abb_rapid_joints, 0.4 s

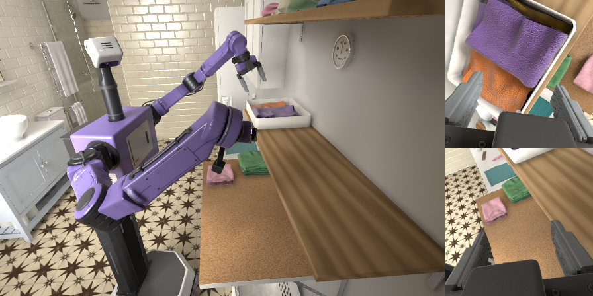R joints 97 52 121 69 -11 -111 -12, 561 -236 1376, 11 86 -50, 99 -13 0, 80. L joints 122 39 98 64 37 132 90, 609 306 1395, 43 8 -90, -81 -40 -42, 90. Torso joints 835. Base. Camera 597 -817 1647, -12 87 -47, 99 12 -3
T_ROB_R: MoveAbsJ [97.0,52.0,121.1,69.1,-10.6,-111.3,-12.4], vmax, fine, tool0;
T_ROB_R: g_MoveTo 79.5;
T_ROB_L: MoveAbsJ [122.1,38.8,97.8,64.2,36.8,132.5,89.6], vmax, fine, tool0;
T_ROB_L: g_MoveTo 89.8;
Set_torso [834.7];
Set_base [0.0,0.0,0.0];

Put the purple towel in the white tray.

T_ROB_R: MoveAbsJ [97.0,52.0,121.1,69.1,-10.7,-111.2,-12.4], vmax, fine, tool0;
T_ROB_L: MoveAbsJ [122.1,44.5,101.0,73.0,33.9,136.3,107.8], vmax, fine, tool0;
Set_base [0.1,0.0,0.0];
